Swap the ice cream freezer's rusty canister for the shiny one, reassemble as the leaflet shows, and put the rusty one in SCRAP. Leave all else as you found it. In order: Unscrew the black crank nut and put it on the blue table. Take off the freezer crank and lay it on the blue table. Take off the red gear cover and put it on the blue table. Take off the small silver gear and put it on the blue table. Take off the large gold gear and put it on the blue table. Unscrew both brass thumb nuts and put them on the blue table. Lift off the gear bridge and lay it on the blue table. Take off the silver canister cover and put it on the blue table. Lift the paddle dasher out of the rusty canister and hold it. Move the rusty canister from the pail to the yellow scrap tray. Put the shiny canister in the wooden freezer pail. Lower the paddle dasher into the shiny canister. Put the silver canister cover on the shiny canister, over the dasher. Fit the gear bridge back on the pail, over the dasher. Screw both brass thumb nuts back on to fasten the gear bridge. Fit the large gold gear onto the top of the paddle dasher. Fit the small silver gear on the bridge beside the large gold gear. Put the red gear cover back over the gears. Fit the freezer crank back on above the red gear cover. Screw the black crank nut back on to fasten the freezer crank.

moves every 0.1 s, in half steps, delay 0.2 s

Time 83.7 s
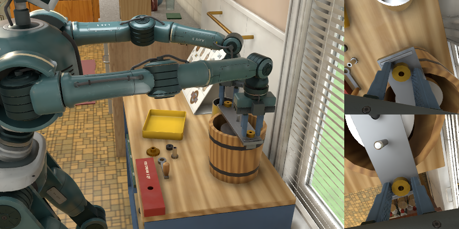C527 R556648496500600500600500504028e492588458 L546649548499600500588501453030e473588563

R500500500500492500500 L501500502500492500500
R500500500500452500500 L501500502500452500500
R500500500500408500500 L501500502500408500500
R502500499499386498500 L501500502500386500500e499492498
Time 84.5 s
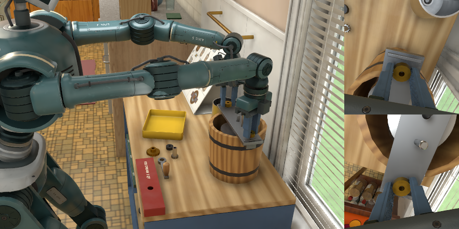C527 R556648496500600500566500575026e492588458 L546649548499600500595501531026e473587563

R503500501499382498500 L500500500500382500500
R503500501501380497500 L500500500500382500500
R503500501501382497500 L500500500498382501500
R503500501499382498500 L500500500498382501500
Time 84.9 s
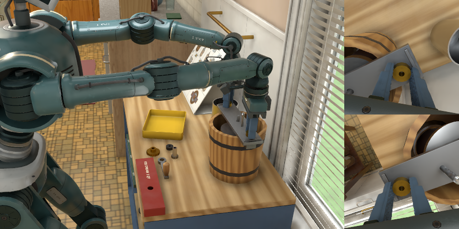C527 R556648496500600499486500599026e492589458 L546649548500600500537500593026e473586563

R503500501499382498500 L500500500500382500500
R503500501500382500500 L500500500500382500500
R501500502500382500500 L500500500498382501500
R501500502501382497500e501492495 L500500500498382501500e502490492
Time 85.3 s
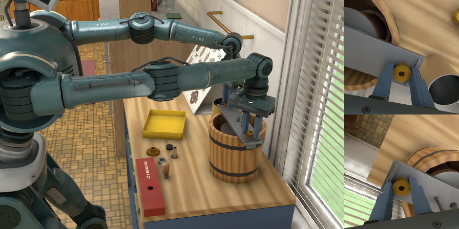C527 R556648496500600499416500555026e492589458 L546649548500600501455499589026e473586563

R501500502502380499500 L500500500500380500500
R501500502500382500500 L500500500500382500500
R501500502499382498500 L500500500500382500500
R501500502502382499500 L500500500500382500500
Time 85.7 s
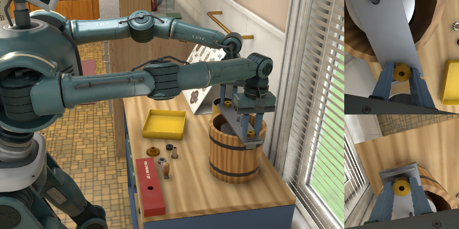C527 R556648496500600500404500473026e492589458 L546648548499600500403499524026e473584562

R501500502500382500500 L502500499500382500500
R501500502500380500500 L502500499500382500500
R501500502500390500500 L502500499500390500500
R501500502500428500500 L502500499500428500500
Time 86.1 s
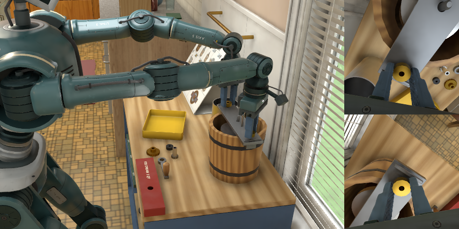C527 R556648496500600499457499410026e492589458 L545648548499600500418500442026e473584561

hold
hold
hold
R500500500502500499511 L502500499500500500511
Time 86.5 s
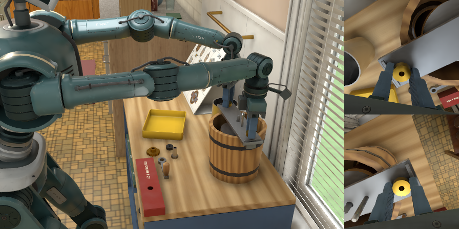C527 R556648496500600499499499400026e492590459 L545648548499600501449500414026e473584561

hold
hold
hold
R500500500500526500500 L498500501500526500500
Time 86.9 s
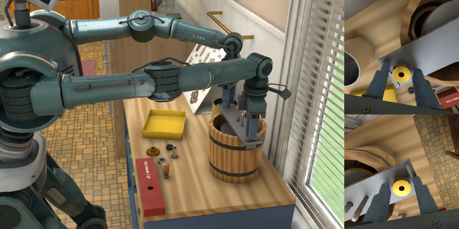C527 R556648496500600500499500400037e492589457 L546648548499600500450500414037e473584561

R502500499500572500500 L500502500500572500500
R500500500500606500500 L501500502500606500500
R500500500500616500500 L500500500500616500500
R500500500501618502500 L500500500500618500500
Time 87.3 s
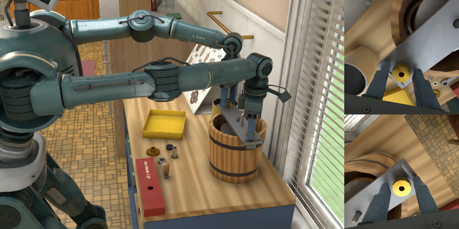C527 R556648496500600500466500406037e492589457 L546649548499600500424500435037e473584561

R500500500501618502500 L500500500500618500500
R500502500500618500500 L500500500500618500500
R500500500500618500500 L500500500500618500500
R500500500500618500500 L500500500500618500500
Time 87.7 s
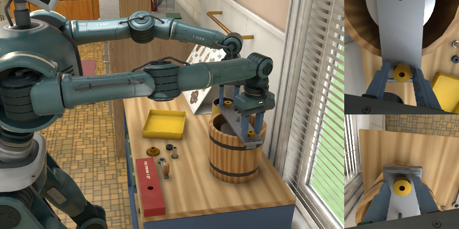C527 R556648496500600500407500463037e492589458 L546648548499600500401499514037e473585562

R500500500500618500500 L500500500500618500500
R500500500500618500500 L500500500500618500500
R501498502502618499500 L500500500500618500500
R501500502502618499500 L500500500500618500500
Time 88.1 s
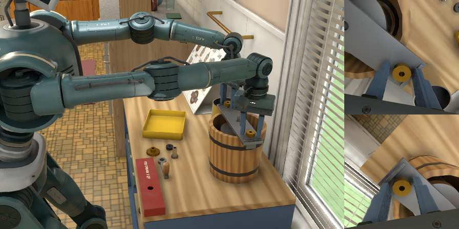C527 R556648496500600499412501547037e492589458 L546648548499600500446499584037e473586562

R500500500501618502500 L500500500500618500500
R500500500501618502500 L500500500500618500500
R500500500500618500500 L500500500499618498500
R500500500500618500500e497490499 L500500500499618498500
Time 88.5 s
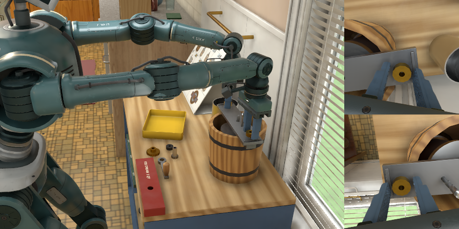C527 R557648496500600500477500597037e492589458 L546648548499600501529500596037e473587562

R500500500500618500500 L501500502500618500500
R500500500500618500500 L500500500500618500500
R500500500501618502500 L500500500500618500500
R500500500501618502500 L500500500500618500500
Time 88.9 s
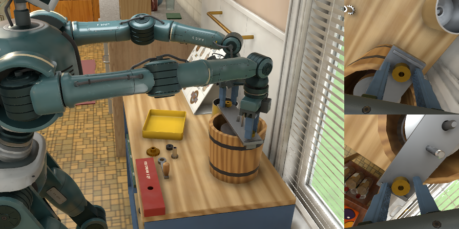C527 R557648496500600499559500581037e492588458 L546648548499600500591501541037e473587563

R498500501500618500500 L500502500500618500500
R499500498500592500463 L499502498500592500463e502496496
R501500497500548500500 L500500500500546500500
R500500500 L500498500500514500500
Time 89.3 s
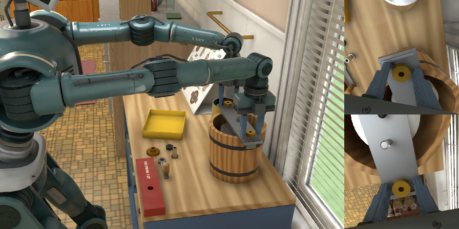C527 R556648496500600499599500510037e492588459 L546649548499600500592501460037e473588563

hold
hold
hold
R501500502500474500500 L500500500500474500500
R501500502500430500500 L500500500500430500500
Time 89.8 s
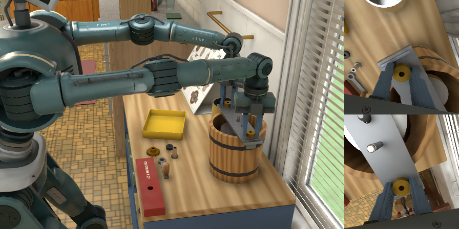C527 R556648496500600499600500498026e492587458 L545649548499600500586501449026e473587563

R501500502500398500500 L500498500500400500500
R501500502500386500500 L500498500500388500500
R501500502500384500500 L500498500500386500500
R501498502500384500500 L500498500500386500500
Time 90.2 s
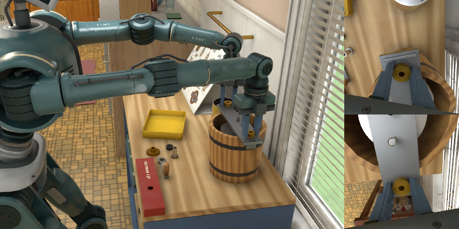C527 R556648496500600499592500538026e492588458 L545649548499600500599501489026e473587563

R501498502499384498500 L500498500500386500500
R501498502501382497500 L500498500500386500500
R501498502500384500500 L500498500500386500500
R501498502500384500500 L500498500500386500500
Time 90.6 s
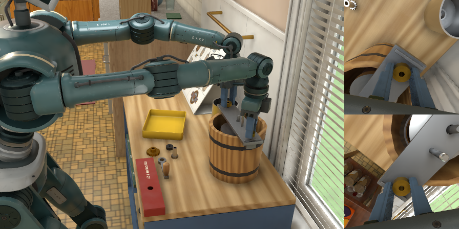C527 R556648496500600499534501594026e492588458 L546649548500600500575500566026e473586563

R501498502502386499500 L500498500498386501500
R501498502502386499500 L500498500498386501500
R501498502501386497500 L500496500500384500500
R501498502502384499500 L500496500500384500500
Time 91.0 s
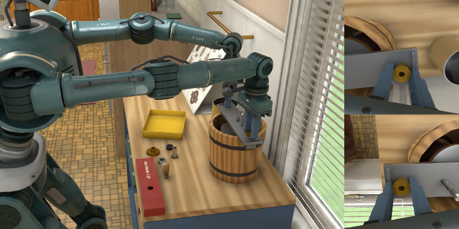C527 R556647496500600499453500588026e492589458 L546648548499600500503500600026e473586563

R501498502500386500500 L500496500500386500500
R501498502499386498500 L500496500500386500500e499488494
R501496502500386500500 L500496500500386500500
R500496500500386500500 L500496500500386500500
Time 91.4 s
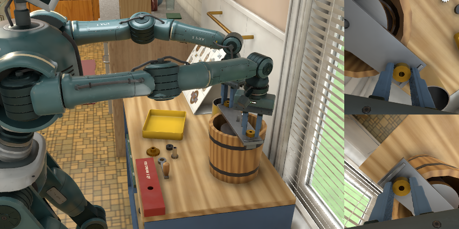C527 R556647496500600499403500525026e492589458 L546648548499600500428499569026e473586563

R501496502502386499500 L500496500500388500500
R500496500502384499500 L500496500500386500500
R501496502499386498500 L500494500500386500500
R501494502500386500500 L500492500500386500500
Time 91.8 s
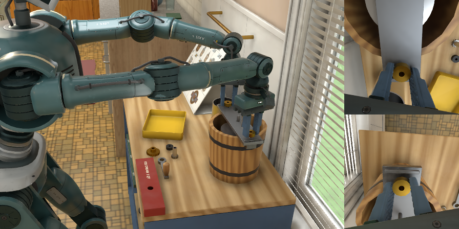C527 R556647496500600500416500446026e492589458 L545648548499600500400499494026e473584562

R501492502502410499500 L500492500500410500500
R500498500500454500500 L500498500500454500500
hold
R500502500500498500500
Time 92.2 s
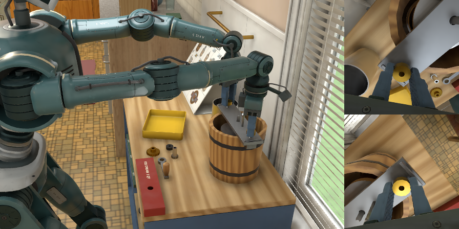C527 R556646496500600500478500403026e492589458 L545647548499600500432500427026e473583561

L498500501500500500500
hold
hold
R489482497 L497486506500504500500
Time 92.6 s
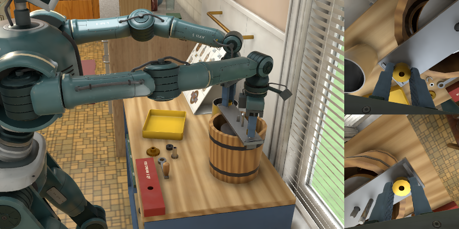C527 R557647496500600500484500401026e492589458 L545647548499600500436500423026e473583561

R477468493500496500500e511464447 L494474513500508500500
R458476488500492500500 L487476522500514500500
R441496484500490500500 L481490530500520500500
R433508481501488502500 L480498537500522500500
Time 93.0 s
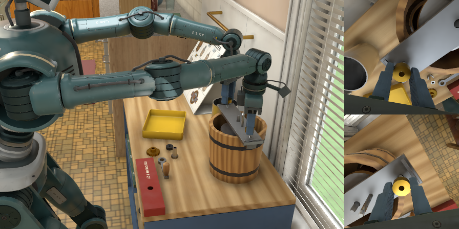C527 R555643495501600500485500401026e493586452 L545645550499600500434500425026e472581564

R423524480501488502500 L476504542498526501500
R415546478501488502500 L470510551498528501500
R414566477499488503500 L470518555500528500500
R418574479499486503500 L472524551500526500500
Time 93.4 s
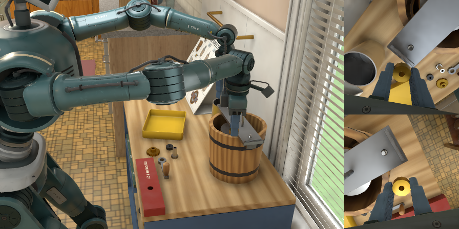C527 R541645492501600500493500400026e493581434 L541644557499600500423499436026e469576574

R421578480500486500500 L471530550500528500500
R421580480500486500500 L469532553500534500500
R421578480501488502500e494520471 L467532559500536500500
R422578479501488502500e496522477 L467536562500536500500e472520554
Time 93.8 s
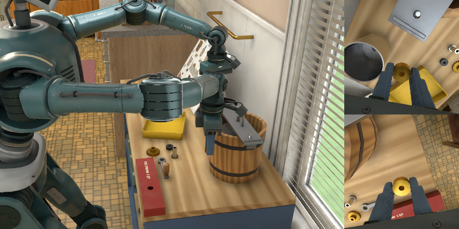C527 R524660487501600499503499400026e492585422 L535649568499600500412499453026e465576585

R422578479500486500500e496530481 L463538564501538502500e468518552
R425580479500486500500 L465538563500538500500
R445582486500490500500 L465536563502536499500
R470584492500494500500 L463536564500536500500
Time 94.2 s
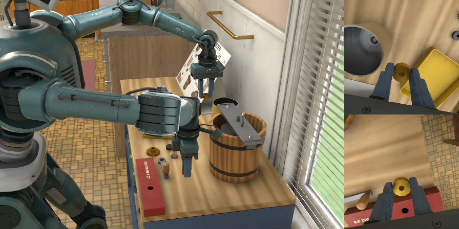C527 R507677483500600500512500401026e491591417 L527656581499600500402499479026e459579597

R487570498 L464538565500538500500
R496546500500498500500 L465538563500538500500
R500522500 L464536561502538499500
R502508499 L463536564500536500500
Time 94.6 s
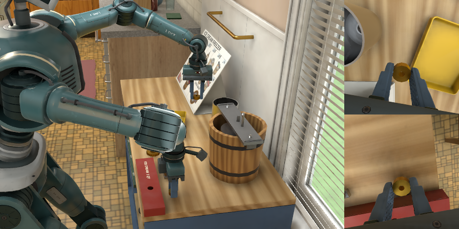C527 R499694481500600500517500402026e490600418 L520664594499600500400499506026e452582606

L464538565500536500500
L466538564500538500500
L465538563503538501500
L465536563503536501500
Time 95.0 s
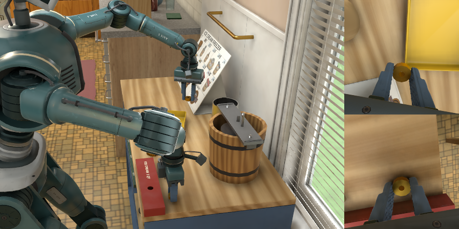C527 R499696482500600500518500402026e490602419 L512672608499600500405500533026e445587612

L466536560500536500500
L467536559500538500500
L470534555500534500500
L471534552500530500500
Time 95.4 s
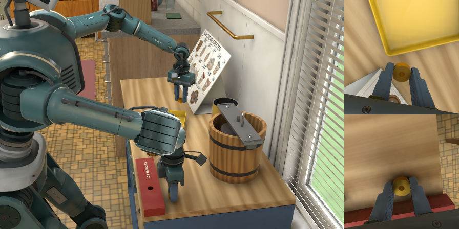C527 R499696482500600500518500402026e490602419 L505680621499600500418499557026e439591617

L478546541500522500500
L483560531500516500500
L491556517500510500500
L497540506502504499500
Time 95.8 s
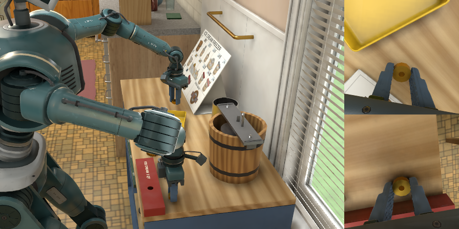C527 R499696482500600500518500402026e490602419 L499688631499600500432500573026e436597619

L500520500
L500508500
L500504500
hold
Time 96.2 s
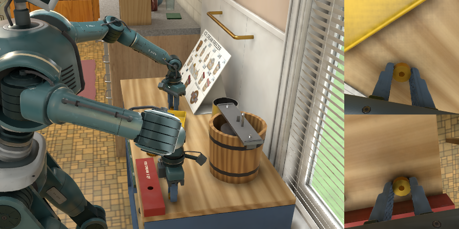C527 R499696482500600500518500402026e490602419 L498697634499600500435499576026e438602617

R502504499500500500514 L500504500500500500514
hold
hold
R500498500
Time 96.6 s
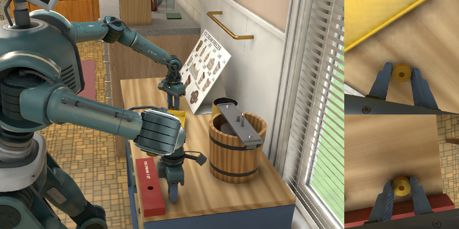C527 R499696481500600500518500402032e490602418 L498697634499600500436499576036e438602617

L500496500500500500504
R503474501500506500500 L501472497500506500500
R505446501500512500508 L502440496500512500510e489458513
R516422500500520500500 L510416482500522500500
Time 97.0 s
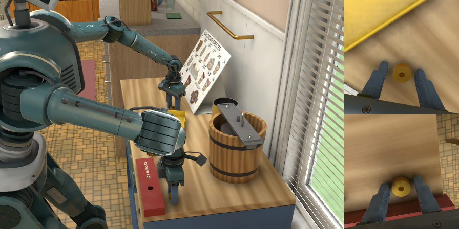C527 R499696481500600500518500402040e490602418 L498697634499600500436499577044e438602617

R528414500498528501507 L520406467498530501511
R542412501500532500500e499450491 L530408452498534501500e498474504
R552414502500532500505 L534412443501536502511e508458493
R555414502501532502500 L536416439501536502500
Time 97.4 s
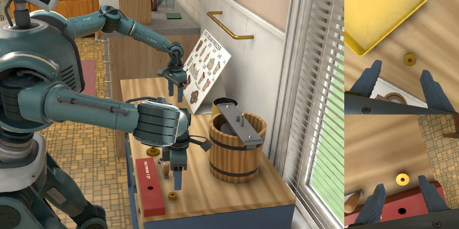C527 R503680481500600500501500400053e490594415 L501679629500600500450500587064e435593620

R557412501501532502506 L540414434500536500511
R556414500498532501500 L538418435498534501500
R557412501497532499505 L538416435500534500511
R555414502500532500500 L538416435500534500500
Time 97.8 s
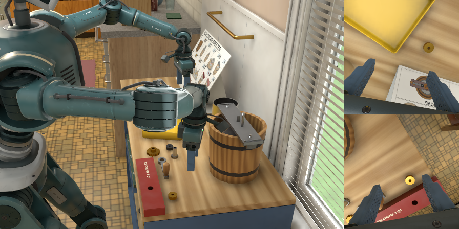C527 R515661481500600500478500403064e489585414 L509661616499600500474499597084e438584618

R555414502500532500505 L538416435498536501511
R557414501500532500500 L538416435498536501500
R555414502500532500504 L538418438500534500507
R548426502500528500500 L535426445500530500500
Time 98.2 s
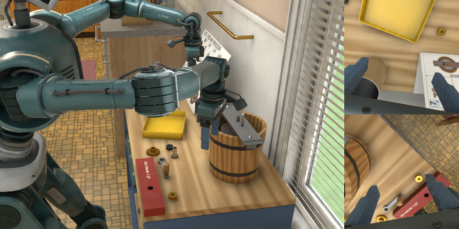C527 R526643482500600500455500411074e489578417 L517643602499600500500500600104e443578613

R540438502499524498500 L528438453500526500500e527468463
R526462501499514498500 L517462469500516500500e518480475
L507486489500506500500e508496490
Le502502499
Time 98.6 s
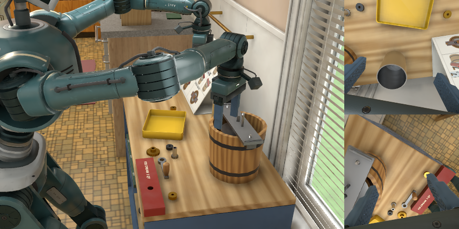C527 R536628482500600500439500421078e490572422 L523629591499600500521500598110e450571605

R500502500500500500500
L500500500
hold
hold
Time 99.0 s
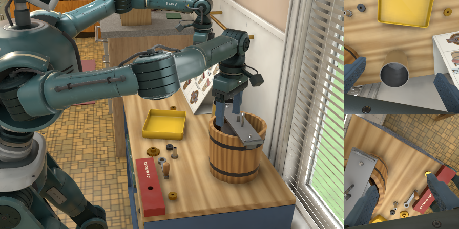C527 R536627482500600500438500421078e490572423 L524628590499600500522500598110e451570604

B500500503
B500500514
B500500532
B500500549
B500500561
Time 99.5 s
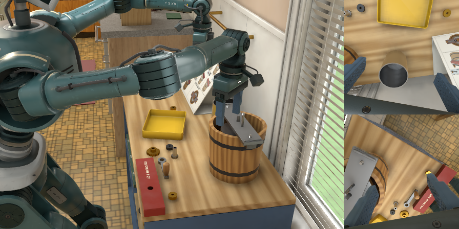C527 R536627484500600500439500420078e491572424 L522628592499600500520500598110e449570604

B500500565
B500500562
B500500553
B500500538
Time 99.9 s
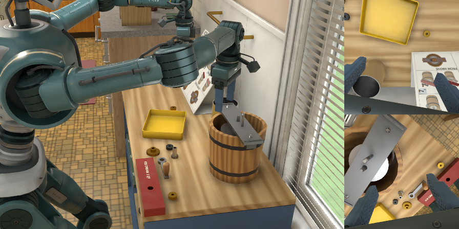C527 R536627507500600500453500412078e501572441 L504628612499600500504500600110e430570612

B500500520
hold
hold
hold
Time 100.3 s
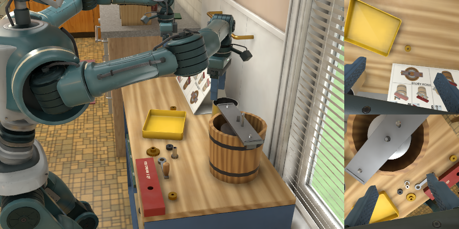C527 R533627524500600499464500407078e506572454 L490628624500600500492500600110e416570615

hold
R509504499500516500500
R520506498500532500500
R524510497500538500500
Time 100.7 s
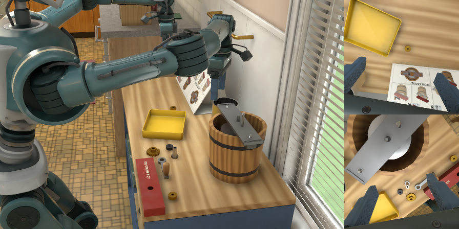C527 R534627524500600500464500407078e506572454 L490628624499600500492500600110e416570615

R524510497500540500500
R524508497500540500500
R524508497500540500500
R524508497500538500500
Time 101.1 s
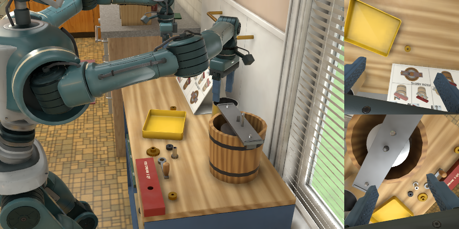C527 R538629523500600500441500419078e506573455 L490628624499600500492500600110e416570615

R524508497500538500500
R524508497500538500500
R524508497500540500500
R524508497499540498500
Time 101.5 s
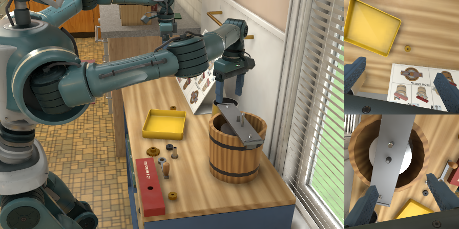C527 R543631523500600500421500439078e506574457 L490628624499600500492500600110e416570615

R524508497499538498500
R523508496502538499500
R521508497502536499500
R515506498500522500500
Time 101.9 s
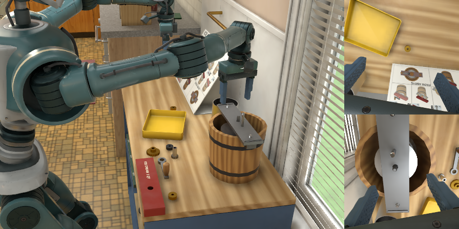C527 R548632522500600499407500464078e506575460 L490628624499600500492500600110e416570615

hold
hold
hold
R500524500
